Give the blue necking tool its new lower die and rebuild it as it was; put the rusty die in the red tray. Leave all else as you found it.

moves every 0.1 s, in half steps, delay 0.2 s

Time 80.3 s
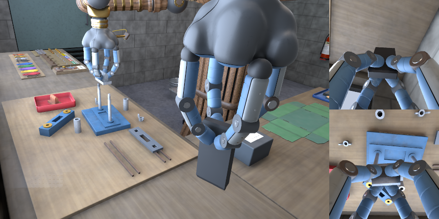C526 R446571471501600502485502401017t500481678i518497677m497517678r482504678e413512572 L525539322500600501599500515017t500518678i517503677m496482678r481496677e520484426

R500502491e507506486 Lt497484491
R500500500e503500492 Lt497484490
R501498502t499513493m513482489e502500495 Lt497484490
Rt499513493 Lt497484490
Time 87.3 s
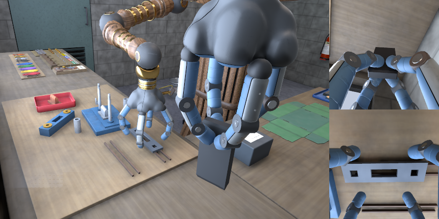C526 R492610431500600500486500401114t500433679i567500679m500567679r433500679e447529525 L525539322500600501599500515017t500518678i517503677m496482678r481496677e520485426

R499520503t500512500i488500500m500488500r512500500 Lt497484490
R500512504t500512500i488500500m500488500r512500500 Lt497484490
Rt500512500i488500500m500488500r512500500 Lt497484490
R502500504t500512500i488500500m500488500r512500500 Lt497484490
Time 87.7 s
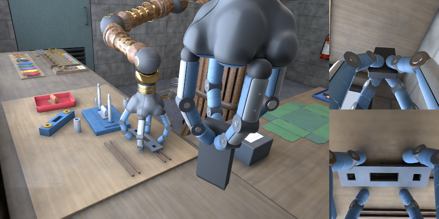C526 R491614430500600500488500401086t500448679i554500679m500554679r447500679e447532525 L525539322500600501599500515017t500518678i517503677m496482678r481496677e520485426

R502502504t500512500i488500500m500488500r512500500 Lt497484491
R502504504t500499500i488500500m500488500r512500500 Lt497484491
R501506502t500502499i499500499m500498499r502500499 Lt497484491
R501508502t500507497i494501497m500493496r508499496 Lt497484490
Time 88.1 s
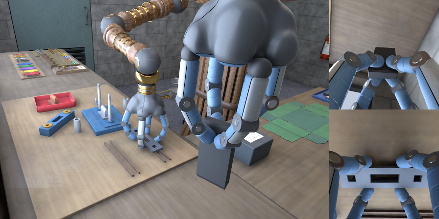C526 R491614431500600500488500401065t500457680i542499679m500543680r458500680e448532525 L525539322500600501599500515017t500519678i517503677m496482678r481496677e520485426

Rt500513495i488503494m500488494r514500493 Lt497484490
R502502504t500515495i484502494m501485494r517499493 Lt497484490
R501488502t500513496 Lt497484491
R501466502i487503495m504487495r514495495 Lt497484491
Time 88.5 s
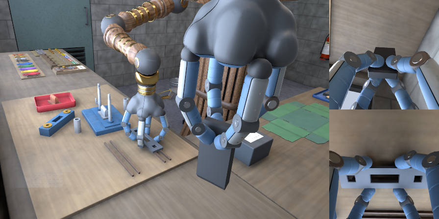C526 R491615431500600501488501401061t500459678i539498677m497539677r461503677e448532525 L525539322500600501599500515017t500518678i517503677m496482678r481496677e520485426

R502434504i489505496m505488496r513492495e493466494 Lt497484491
R499408507e490452493 Lt497484490
R488394512500502500500t500510496i489506496m506488496r513490495e485450500 Lt497484490
R477398522e476452511 Lt497484490
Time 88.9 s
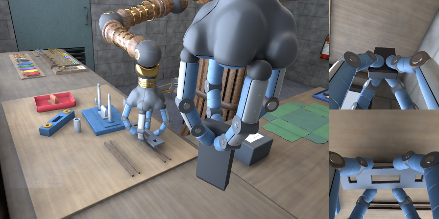C526 R491603431500600500488500401058t500461678i538497677m497539677r462504677e445526525 L525539322500600501599500515017t500519678i517503677m496482678r481496677e520485426

R459412534500504500500i489507496m507488495r513489495e465460525 Lt497484490
R439424545e455470541 Lt497484491
R428438555502504499500i489508496m508488495r513488495e449474552 Lt497484491
R423452562502504499500e448480559 Lt497484491
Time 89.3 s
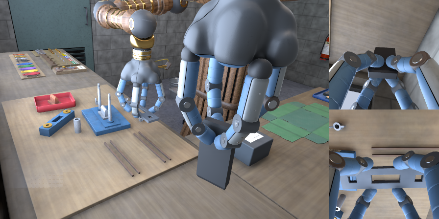C526 R484586436499600500486499401058t500460678i538497677m497539677r462504677e440518529 L525539322500600501599500515017t500518678i517503677m496482678r481496677e520485426

R419460564502504499500i489509496r513487495e449486565 Lt497484490
R417466564502504499500e453488566 Lt497484490
R417474564502506499500e457494568 Lt497484490
R419482564i489510496m509488496e462500566 Lt497484491
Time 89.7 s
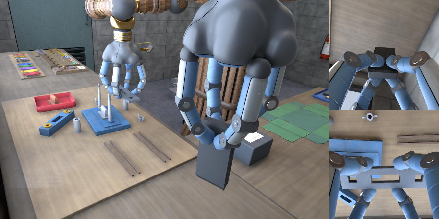C526 R465575451500600500483500401059t500460678i538497677m497538677r461503677e424512547 L525539322500600501599500515017t500518678i517503677m496482678r481496677e520485426

R426492558501504502500e468502561 Lt497484491
R438498548501504502500i489510495m510488495e477504550 Lt497484491
R465508529e489508525 Lt497484490
R491516513e498508505 Lt497484490
